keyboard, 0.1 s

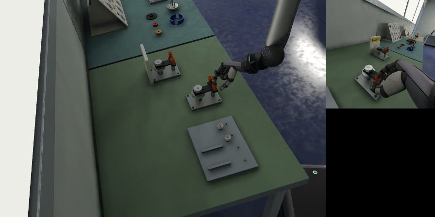R 86 723 736, -58 76 -30, -47 -1 88, 14, tips 13 20 104, 14 58 105, 6 36 62, -8 34 55. Base. Camera 817, -11 74 66, 99 15 0

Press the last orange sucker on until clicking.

> a1 f1
